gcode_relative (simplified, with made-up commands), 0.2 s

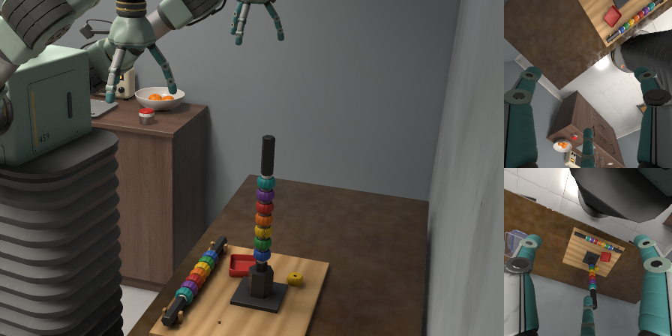R 314 3 555, 0 0 -100, 0 100 0, 142, tips 0 -82 147, 71 41 147, -71 41 147. L 361 519 588, 0 0 -100, 0 -100 0, 142, tips 0 82 147, 71 -41 147, -71 -41 147. Base. Camera 1046 -1126 925, -35 86 -38, 92 39 5

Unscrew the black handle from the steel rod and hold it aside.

M100 (base) 4.7 47.5 0.0
